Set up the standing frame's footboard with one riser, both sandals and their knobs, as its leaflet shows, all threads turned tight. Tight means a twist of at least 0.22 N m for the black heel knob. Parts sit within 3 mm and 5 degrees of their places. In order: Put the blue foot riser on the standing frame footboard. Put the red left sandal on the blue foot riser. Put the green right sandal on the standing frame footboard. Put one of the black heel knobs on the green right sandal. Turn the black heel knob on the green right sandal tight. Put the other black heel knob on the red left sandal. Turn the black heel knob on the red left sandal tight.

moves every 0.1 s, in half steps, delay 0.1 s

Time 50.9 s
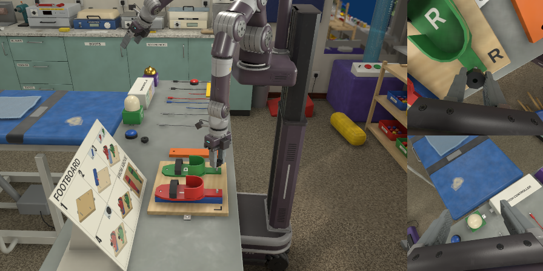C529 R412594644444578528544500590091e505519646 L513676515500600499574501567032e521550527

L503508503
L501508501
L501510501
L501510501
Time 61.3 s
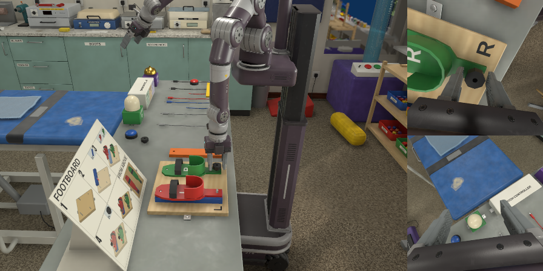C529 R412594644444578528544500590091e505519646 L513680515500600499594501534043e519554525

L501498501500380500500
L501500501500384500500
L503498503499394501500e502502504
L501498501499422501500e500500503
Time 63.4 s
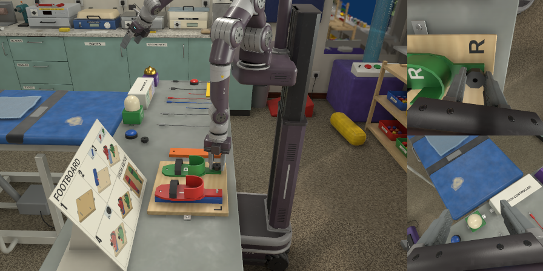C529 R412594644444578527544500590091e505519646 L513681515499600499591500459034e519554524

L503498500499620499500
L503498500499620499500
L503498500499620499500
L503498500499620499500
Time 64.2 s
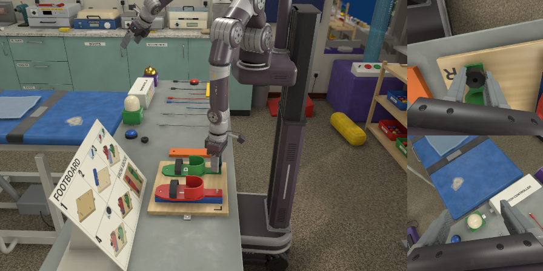C529 R412594644444578527544500590091e505518646 L513681516500600499444500417034e518554524

L501498499499620499500
L501498499499616499500
L501498499499606499500
L501498499499578499500
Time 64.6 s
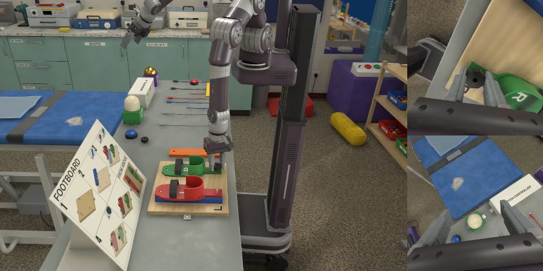C529 R412594644444578527544500590091e505519646 L513681516500600499401500487033e519554524

L501498499499542499510
L501498499499488501500
L501498501500440500500
L501498501500404500500
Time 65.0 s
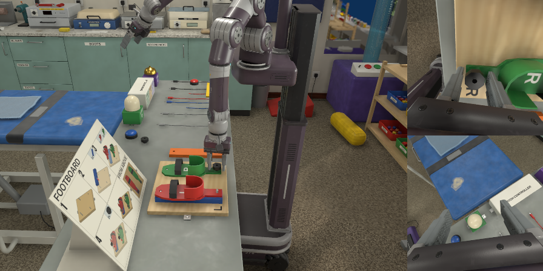C529 R412594644444578528544500590091e505519646 L513681515499600499400499503043e519554524

L503498503500384500500
L503498503499376501500
L503498503499376501500
L503498503499376501500
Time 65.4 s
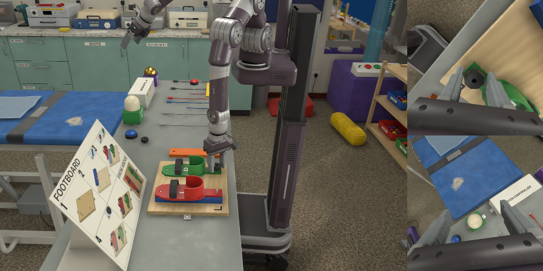C529 R412594644444578528544500590091e505518646 L513681515500600499430499429043e519554524

L503498503500376503500
L501498501500376503500
L501498501501378501500
L501498501500378500500
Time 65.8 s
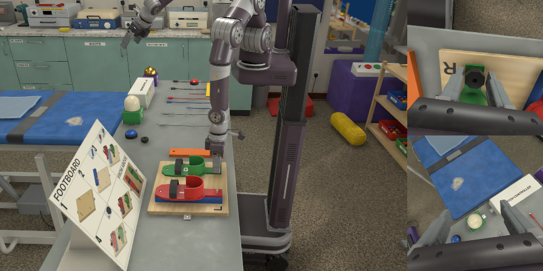C529 R412594644444578528544500590091e505519646 L513681515500600499512499401043e519554524

L501498501499378501500
L503498503499376501500
L503498503500376503500
L503498503500376503500
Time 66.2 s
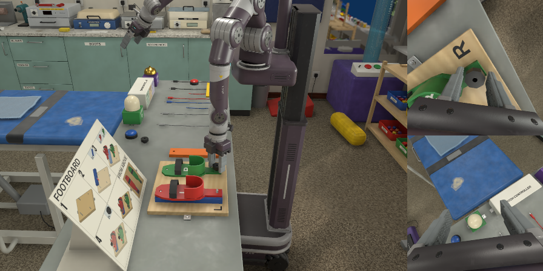C529 R412594644444578528544500590091e505518646 L513681515500600499585499447043e519554525

L501498501500378503500
L500498503500378500500e497500497
L502500504500376500500
L503498503499376501500
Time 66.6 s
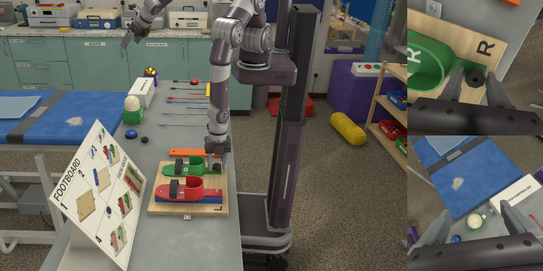C529 R412594644444578528544500590091e505519646 L513681515500600499598500522043e519554525

Re500502500 L501498501500378503500e500500497
L501498501500382503500
L501498501500392500500e499500499
L501498501500420500500
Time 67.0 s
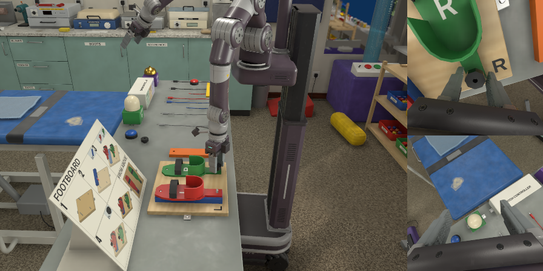C529 R412594644444578527544500590091e505519646 L513681515500600499545501589043e519554525

L503498503499452499500
L501498501497478500500
L501498501e500500503
Le499500499
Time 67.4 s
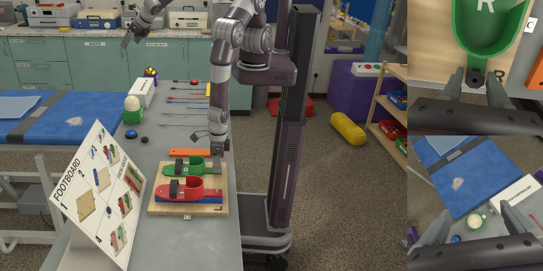C529 R412594644444578528544500590091e505519646 L513681515500600499505501600043e520555526

hold
hold
L501498501500532500484
L501498501500568500500
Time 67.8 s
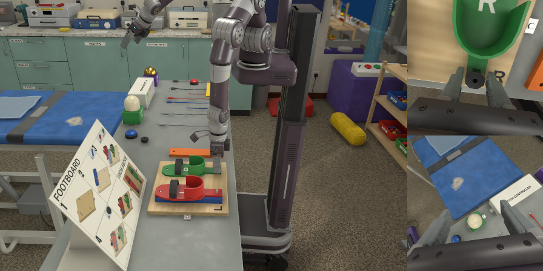C529 R412594644444578528544500590091e505519646 L513681515500600499507501600043e519555526

L503498503501596499500
L501498501501612499500
L503498500500620500500
L503498500500620500500
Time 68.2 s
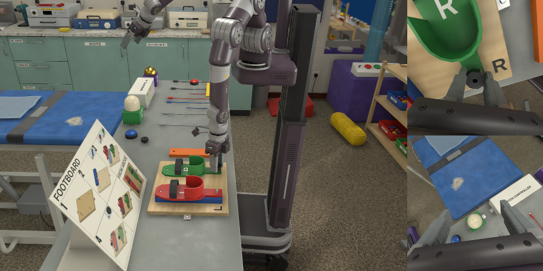C529 R412594644444578528544500590091e505519646 L513681516500600499571501571033e519554524

L503498500500620497500
L503498500499620499500
L503498500499620499500
L501498499500620497500
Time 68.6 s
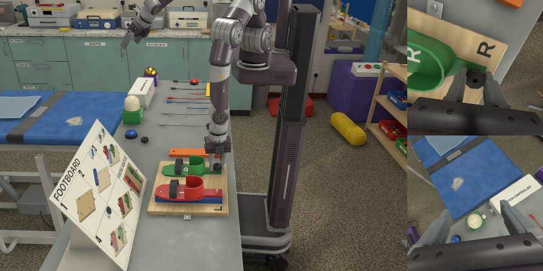C529 R412594644444578528544500590091e505519646 L513681516499600499600501492033e519554524

L501498499500620497500
L501498499499620499500
L501498499499620499500
L501498499499620499500
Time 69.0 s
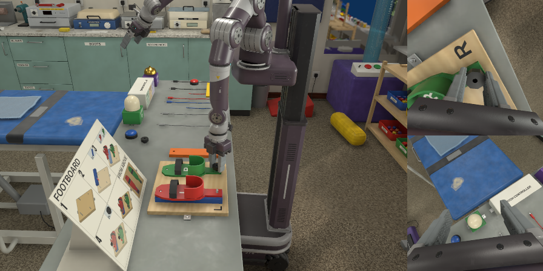C529 R412594644444578527544500590091e505519646 L513681516500600500558500419033e518554524

L501498499499622499500
L501498499499622499500
L500498500499620499500
L500498500499620499500
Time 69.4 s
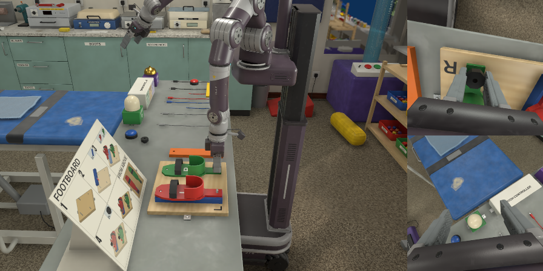C529 R412594644444578527544500590091e505519646 L513681516500600500474500403033e518554524

L500498500500620500500
L500498500500620500500
L500498500499614499500
L500498500499604499500
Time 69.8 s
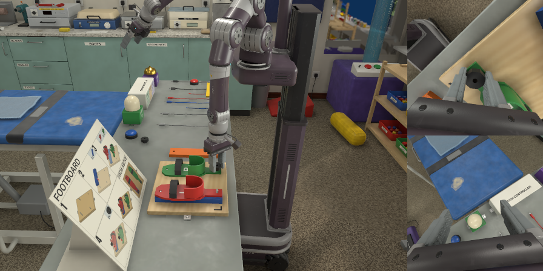C529 R412594644444578528544500590091e505519646 L513681516500600499410500457033e518555524

L500498500499578499500
L500498500500542500510
L500498500500488500500
L501498501500440500500
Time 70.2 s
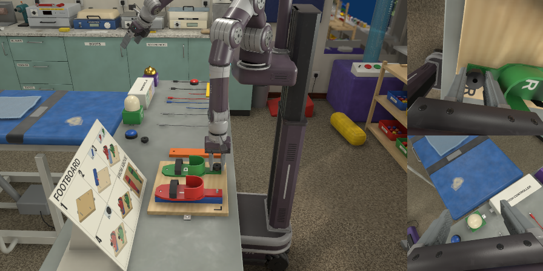C529 R412594644444578528544500590091e505519646 L513681515500600499400500501043e518554524

L503498503499404501500
L503498503499386501500
L503498503499378501500
L503498503501378501500
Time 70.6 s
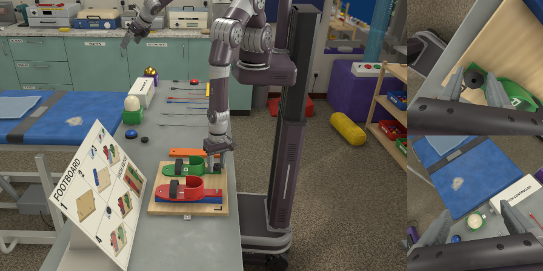C529 R412594644444578528544500590091e505519646 L513681515500600499423499437043e518555524

L503498500500378503500
L503498500499378501500
L503498503500378500500
L502498504501378501500
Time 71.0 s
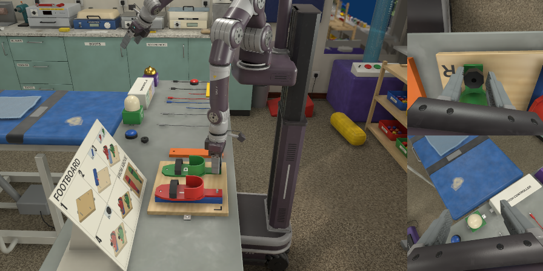C529 R412594644444578528544500590091e505519646 L513681515500600499500499400043e518554524

L503498503500378503500
L501498501499378501500
L501498501499378501500
L501498501500378503500
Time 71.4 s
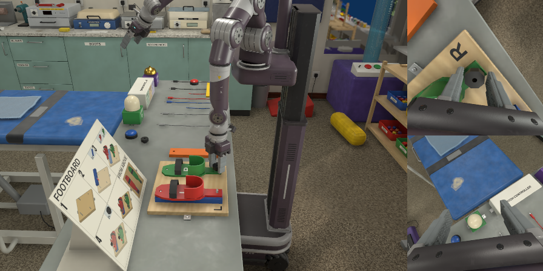C529 R412594644444578528544500590091e505519646 L513681515500600499578499437043e519555525

L503498503500378503500
L503498503501378501500
L501498501500378500500
L501498501499378501500e500500500
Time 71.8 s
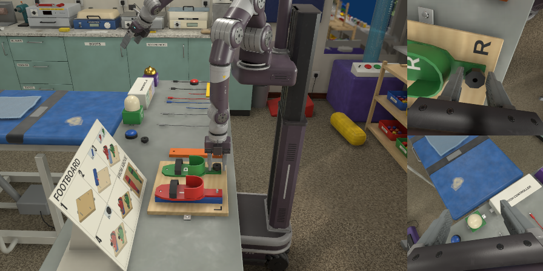C529 R412594644444578528544500590091e505519646 L513681515500600499598500520043e519555525

L502498504499378501500
L502498504500378503500
L501498501499382501500
Re500502500 L501498501500392500500e504502507
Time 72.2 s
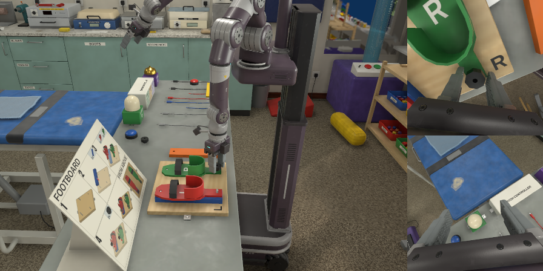C529 R412594644444578528544500590091e505518646 L513681515500600499547501588043e520555526

L501498501500422500500
L501498501499452501500
L501498501499478501500
hold
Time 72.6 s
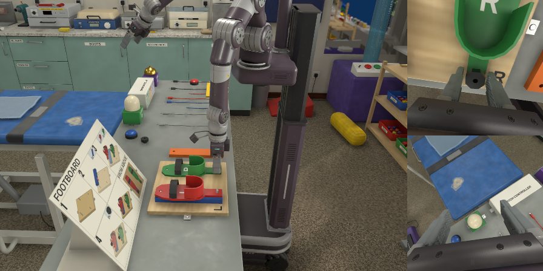C529 R412594644444578528544500590091e505519646 L513681515500600499500501600043e520555527

hold
hold
L501498501500534500485
L501498501500568500500
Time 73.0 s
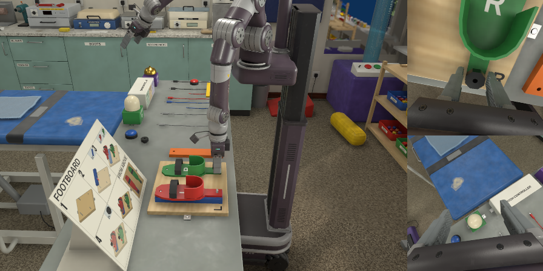C529 R412594644444578528544500590091e505519646 L513681515500600499499501600041e520555527

L503498500500596500500
L503498500501612499500
L503498500501620499494
L503498500500620500500
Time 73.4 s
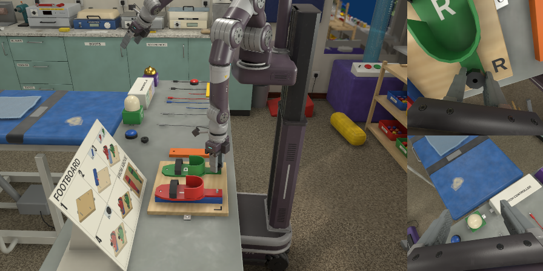C529 R412594644444578527544500590091e505519646 L513681516500600499573501569033e519555524

L503498500499620499500
L503498500499622499500
L501498499499622499500
L501498499500620497500
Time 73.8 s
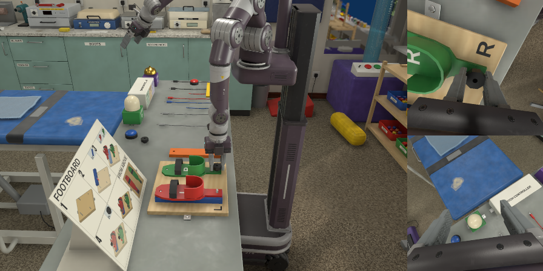C529 R412594644444578527544500590091e505519646 L513681516499600499599501488033e519555524

L501498499500620497500
L501498499499620499500
L501498499499620499500
L501498499499620499500
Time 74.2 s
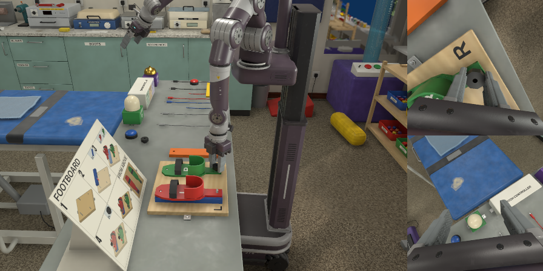C529 R412594644444578527544500590091e505519646 L513681516499600500555500417033e519555524

L501498499499620499500
L501498499499620499500
L501498499499620499500
L501498499499620499500
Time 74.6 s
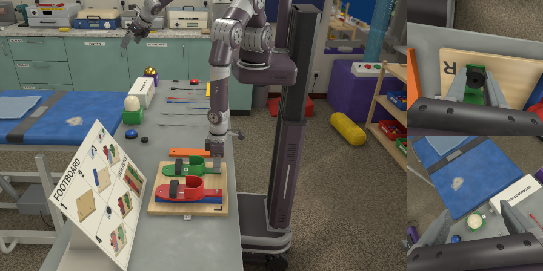C529 R412594644444578527544500590091e505519646 L513681516500600500472500404033e519555524

L501498499499620499500
L501498499499620499500
L501498499499616499500
L501498499499606499500
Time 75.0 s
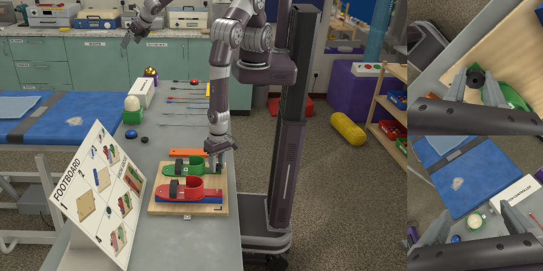C529 R412594644444578528544500590091e505519646 L513681516500600499409500459033e519555524

L500498500499576499500
L500498500500542500510
L501498499500490500500
L501498499499446501500
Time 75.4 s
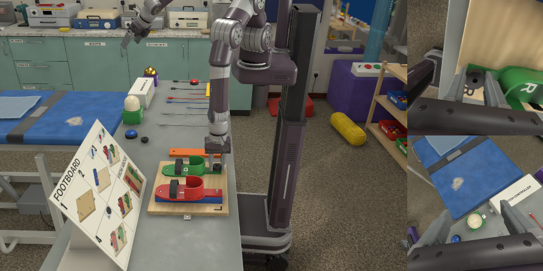C529 R412594644444578528544500590091e505519646 L513681515500600500401500489043e518555523

L501498501499410501500
L503498503499392501500
L504498504500386500500
L503498503500386500500
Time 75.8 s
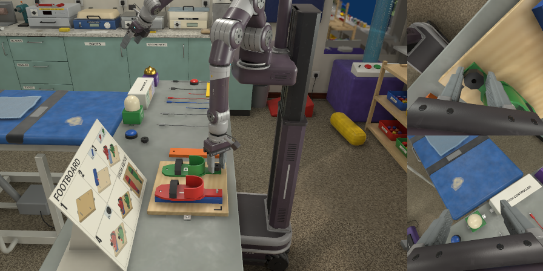C529 R412594644444578527544500590091e505519646 L513681515500600499432499427043e519555524

L501498501501386501500
L501498501500386503500
L503498503499386501500
L503498503499388501500
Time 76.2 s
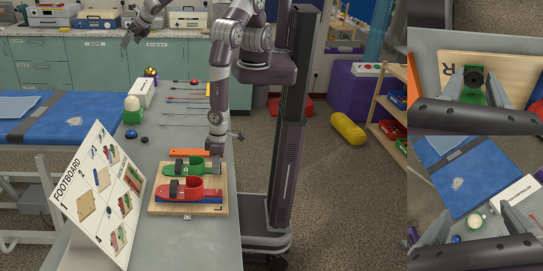C529 R412594644444578528544500590091e505519646 L513681515500600499508499400043e519555524

L503498503501388501500
L501498501501386501500
L501498501500386500500
L501498501499388501500
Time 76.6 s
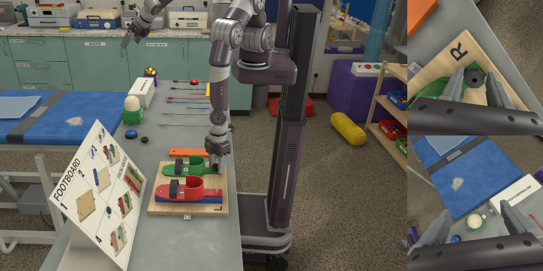C529 R412594644444578528544500590091e505519646 L513681515500600499578499438043e518555524

L503498503499392501500
L503498503499400501500
L501498501499428501500
L501498501501456501500
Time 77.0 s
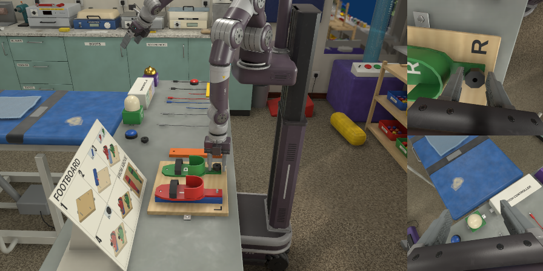C529 R412594644444578528544500590091e505519646 L513681515500600498600500502043e519555525

L501498501501480501500
hold
hold
hold
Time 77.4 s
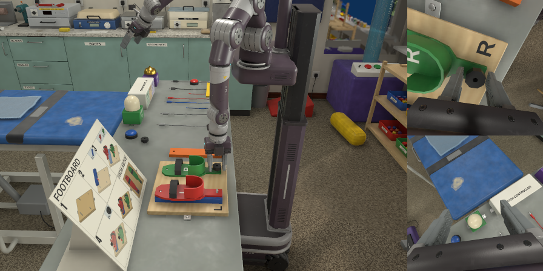C529 R412594644444578528544500590091e505519646 L513681515500600499599500511043e519555524

hold
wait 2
L502498504
hold
hold
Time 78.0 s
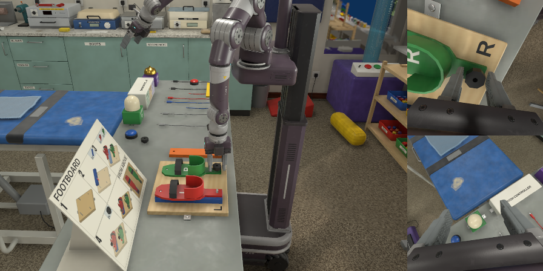C529 R412594644444578528544500590091e505519646 L513681516500600499599500511043e519555524

hold
L501498501500502500485
L501498501500508500500
L501498501500526500500
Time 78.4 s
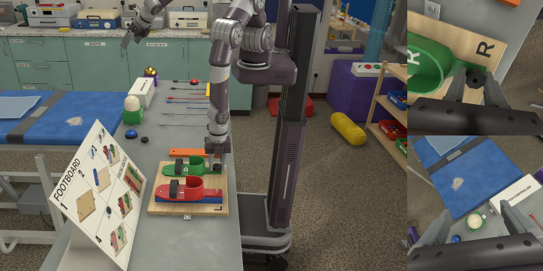C529 R412594644444578528544500590091e505519646 L513681516500600499600500508033e519555524

L501498501500550500500
L501498501499578499500
L501498501499598499500
L501498501500606500500
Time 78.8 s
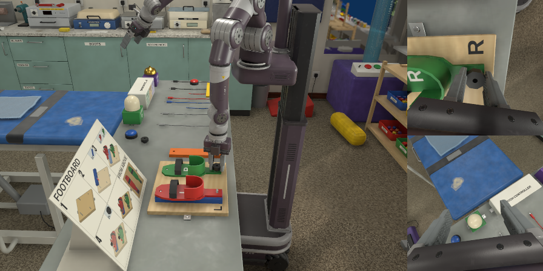C529 R412594644444578528544500590091e505519646 L513681516500600499591500459033e519555525

L501498501500608497500
L501498501500608497500
L501498501500608497500
L500498500499608499500
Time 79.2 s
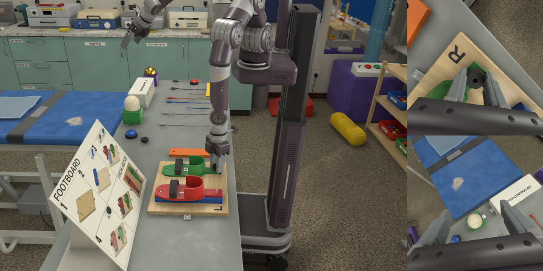C529 R412594644444578528544500590091e505519646 L513681516500600499545499410033e519555524

L500498500499606499500
L500498500499598499500
L500498500499588499500
L500498500499574499500
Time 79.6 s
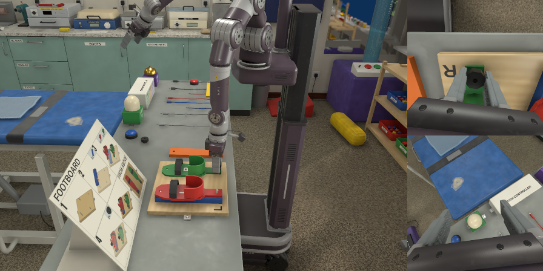C529 R412594644444578528544500590091e505519646 L513681516499600499466499406033e519555524

L500498500499560499500
L500498500499546499500
L500498500499536499500
L500498500499528499500
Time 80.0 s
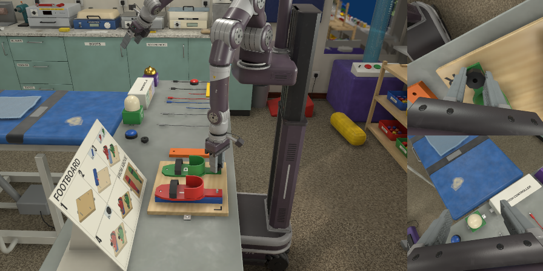C529 R412594644444578528544500590091e505519646 L513681516500600499434499424033e519555524

L500498500500522500500
L500498500500512500500
hold
hold
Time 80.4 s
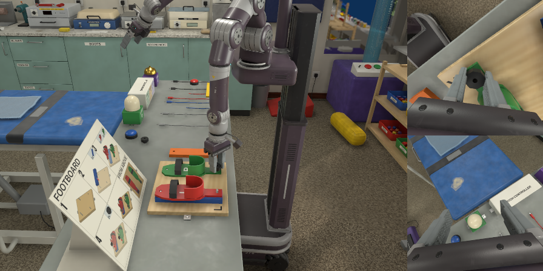C529 R412594644444578528544500590091e505519646 L513681516500600499427499431033e518555524

L500498500500500500511
L500496500500498500500
L501480501
L503460503
L502438504499498501500
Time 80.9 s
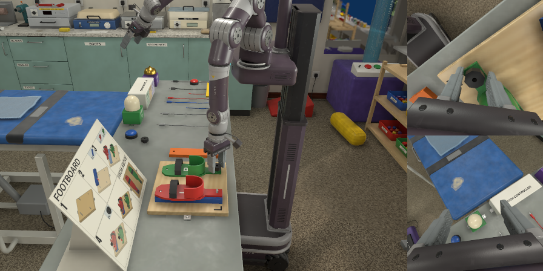C529 R412594644444578528544500590091e505519646 L513679515500600499428500431044e518551524

L495426509500492500503
L474428525500468500500
L451444542501444499500
L436464552503426500500
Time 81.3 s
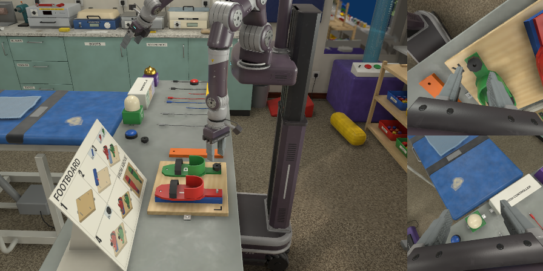C529 R412593644444578528544500590091e505519646 L509665518500600498438499421047e514537528

L432480557503416500504
L432488557501410501500
L435488557499410501500
L436488555497410503500
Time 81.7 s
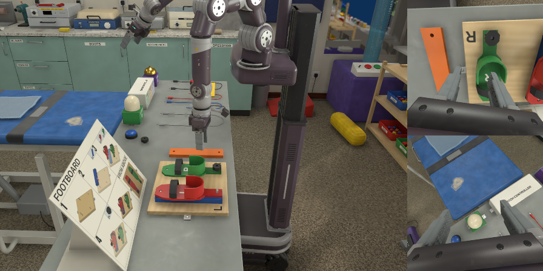C529 R412594644444578528544500590091e505519646 L495661529501600499493499400051e501534537

L438490557499412504503
L436492555499412504500
L436494552499410504500e454498548
L436496552499410504500e459504549
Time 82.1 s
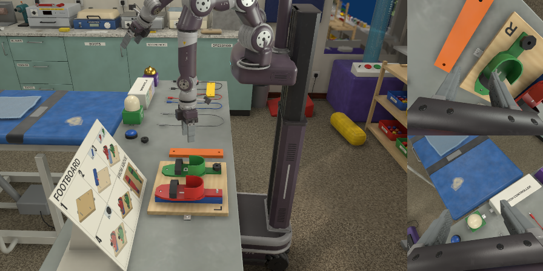C529 R412594644444578528544500590091e505518646 L482659540500600497552497415054e492533548

Re497500500 L439498552499410504500e462506549
L439502552499412504500e469510547
L438504554499412504503e471516545
L438506554502412504500
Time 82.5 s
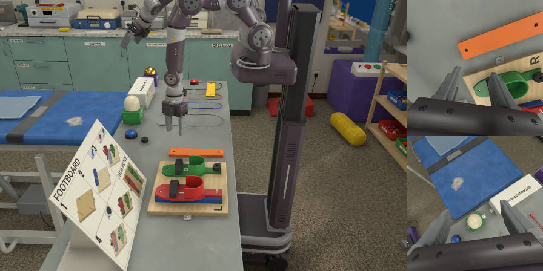C529 R412594644444578528544500590091e505519646 L468659550500600495592498462056e486535558

L436506555504412504500
L436510555504410504500
L433512555503410503500
L433514555503412503500
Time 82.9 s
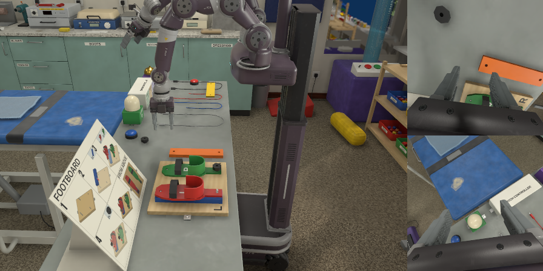C529 R412594644444578528544500590091e505519646 L455661561501600497597500524057e481540566

L433514555503412503500
L435516554501412501500
L438518551501416501500
L443526548500434503500
